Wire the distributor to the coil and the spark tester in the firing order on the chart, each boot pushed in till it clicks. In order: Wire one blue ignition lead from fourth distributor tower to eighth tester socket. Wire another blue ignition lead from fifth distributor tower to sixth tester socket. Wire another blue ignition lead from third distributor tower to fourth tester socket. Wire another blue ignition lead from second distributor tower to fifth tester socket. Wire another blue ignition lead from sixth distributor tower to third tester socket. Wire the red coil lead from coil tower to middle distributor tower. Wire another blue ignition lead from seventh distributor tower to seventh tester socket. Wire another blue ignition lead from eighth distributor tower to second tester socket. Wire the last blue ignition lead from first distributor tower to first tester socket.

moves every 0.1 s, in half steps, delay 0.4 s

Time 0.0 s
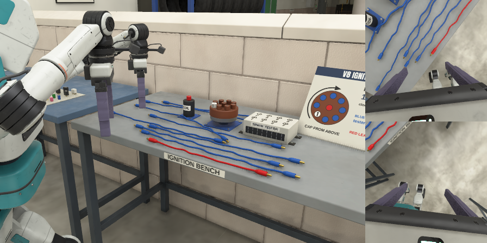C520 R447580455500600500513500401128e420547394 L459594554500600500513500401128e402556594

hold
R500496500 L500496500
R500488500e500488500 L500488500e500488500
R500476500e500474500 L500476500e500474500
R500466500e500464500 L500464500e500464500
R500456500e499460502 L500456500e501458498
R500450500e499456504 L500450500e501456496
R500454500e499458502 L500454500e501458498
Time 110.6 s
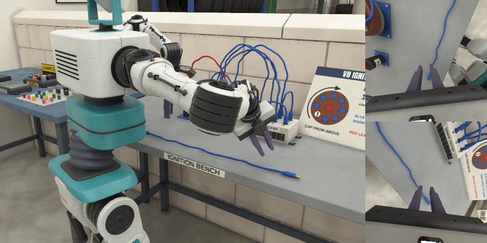C520 R567615484544585530582448525024e517546392 L482608555486596524469519407024e454526602

R519502493438484493500 L462516516504516537500e521500471
R520502495439486495500e572480610 L468518516504514530500e517502476
R520502495443486496500e558482608 L475520516504510524500e514504479
R518504497451486498500 L480522513502506515500e511502484
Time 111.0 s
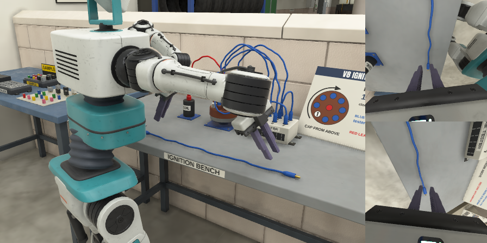C520 R571616480551586498571460558024e534542408 L472611557462587532449509414024e460530596

R516510496459488499500 L487520509502504509500e507502490
R512512495471492500500 L492514506e504500495
R507512496481496501500 L497508503
R503506497489498501500
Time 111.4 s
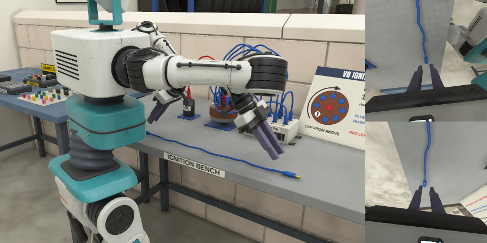C520 R576616479555577468562487577024e547539430 L466616561449577537442501419024e463530591

hold
R500500500
hold
R502504499 L498504501
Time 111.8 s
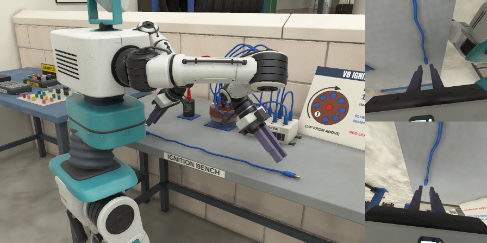C520 R578619478557571458559501581024e550540439 L465618561448576538441500419024e464531591

R513524489501500498500 L485526510
R525544478499500496500 L472548519500502500500
R527544477 L471548521
R523534484 L477538516
R516526488 L485528510
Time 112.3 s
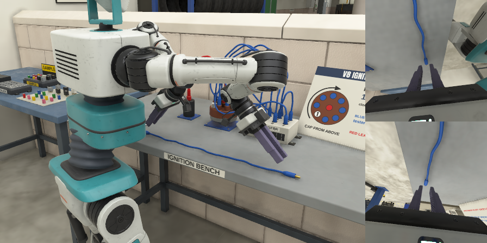C520 R579621477557571458559500581024e550540438 L464620562448576538441500419024e463532592

R510516493 L490518507
R505508497
hold
hold
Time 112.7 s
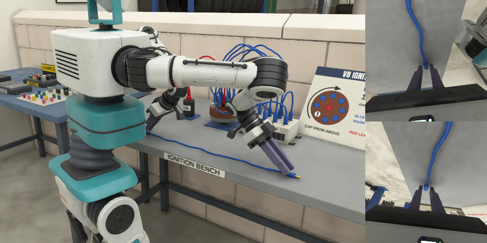C520 R584629473558569458559500581024e549544437 L459629566448576539440500420024e462537595

R502502499500500500476 L502502501500500500475
hold
hold
L500502500
hold
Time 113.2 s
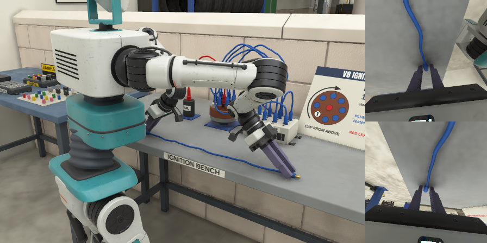C520 R584629473558570458559500581024e549544437 L458630566448577539440500420025e462537595

hold
hold
hold
R498498501509500511500 L502494499494500492500
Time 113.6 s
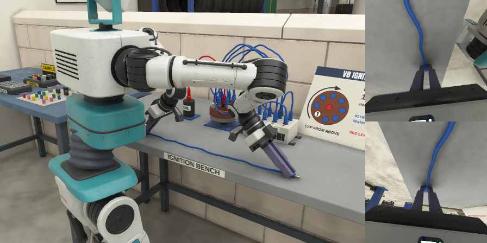C520 R584629473558570458559500581015e549544437 L458630566449577539440500420014e462537595

R495490505518500524500 L505486497487500482500
R487474509527500535500 L511474499479500473500
R479458515532500540500 L516464501474500468500e432448562
R474454519537500546500 L522458502471500463500
R471456523539500546500 L528454504468500460500
R467454528539502546500 L532452505468500460500
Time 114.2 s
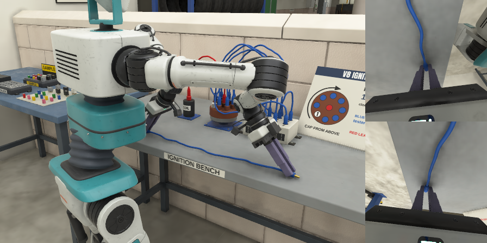C520 R583627473546582467559499580014e546541427 L459627566459586531440500420014e455532602

R465454529538506548500 L531450507468500460500
R463454533538510548500 L533452507466500459500
R461452535534514549500 L535452508466498459500
R458450538530518548500 L537452509466496459500
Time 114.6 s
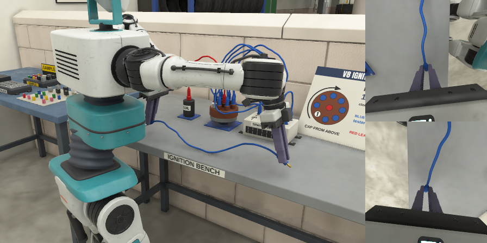C520 R576615479510599496561497579014e539539414 L466615567491599507440500420014e433523617

R459448542528524548500 L541452510466496459500e377530515
R458446551521530542500e505492510 L542452512467492462500
R461446557512536532500 L543452517467488463500
R464450567502542515500 L544458519468482466500
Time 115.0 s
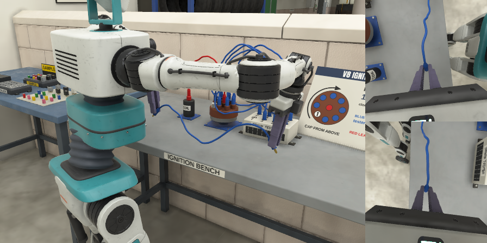C520 R569606486479596519569501572014e538539413 L473606569518597484441498420014e404527627

R468458574494546500500 L547462524470476468500
R479470579491548493500 L552470529474470480500
R487480582494550492500 L558478536479466492500
R495490582498552493500 L560486536486464504500
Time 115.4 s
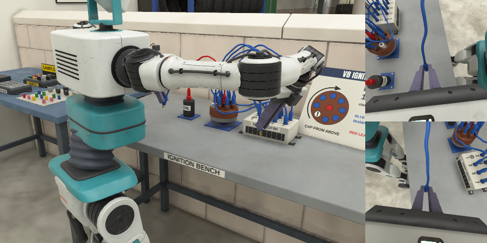C520 R560595498466587536585512552015e538538414 L483596572546582465447494415014e383534627

R502498582500554494500e517478534 L558490536492464514500e560472507
R508506581504554495500e519476541 L561496534495462517500e569464505
R514514583508554494500 L564502531498460514500
R519522585510552495500 L568506526501462504500
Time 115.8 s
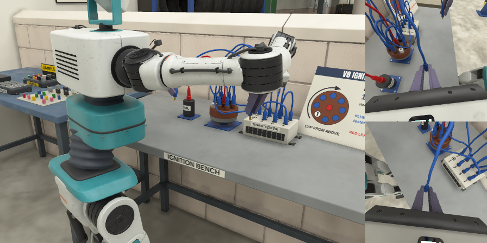C520 R557590516486590541598508517015e541534418 L495591579560572466468483407014e383536627

R526528584512548495500 L573506523505466495500
R533536588517540492500 L572510517513476485500
R537540588522530490500 L569512514521486479500
R536536577525516486500e513514548 L557512512523494479500
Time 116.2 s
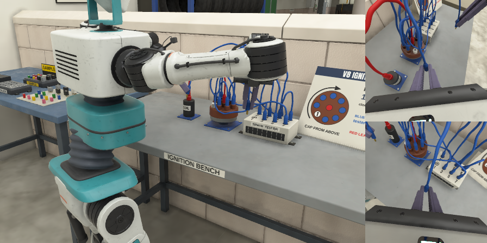C520 R559592534507589546597504477015e545530429 L509591586561577482498479402014e399530627

R532530561523504484500e509524526 L542510514520498481500
R524518540521500483500e505530510 L528508512516500486500
R514510523518500488500e502522501 L519504507513502489500
R508504509510500493500 L511502505
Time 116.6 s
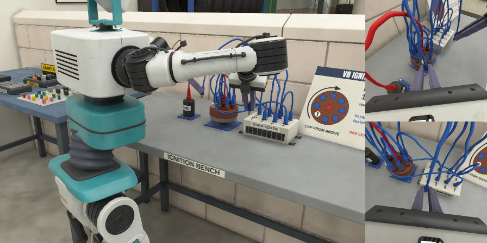C520 R566600553524580555590503457015e550531442 L524593589571570499508491401014e412531626

L504502501502500499500
L500500500
hold
hold
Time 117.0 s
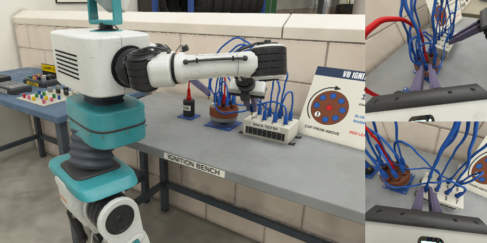C520 R570603559530571564590500457015e550536443 L528594591576564505507500400014e414535626

hold
hold
hold
hold
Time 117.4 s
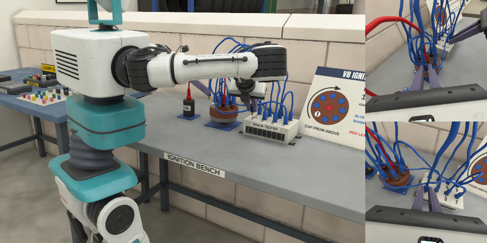C520 R570603559530570564590500457015e550536443 L528594591576564506507500400014e414535626

hold
hold
hold
hold
